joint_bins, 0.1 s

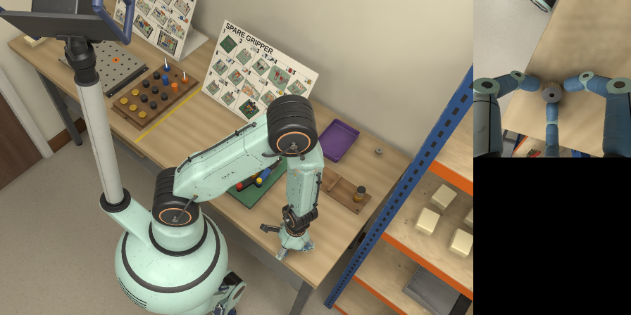R joints 50 35 137 59 7 -108, 181 -252 1, 0 0 -100, 100 -1 0, 36, tips 0 -26 133, 23 13 133, -22 13 133. Torso joints 286. Base. Camera -339 -455 1322, 43 35 -83, 64 -77 0

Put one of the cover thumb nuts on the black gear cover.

128 128 128 128 128 128 52 128 133 128 124 126 128 132 126 128 128 128 128 128
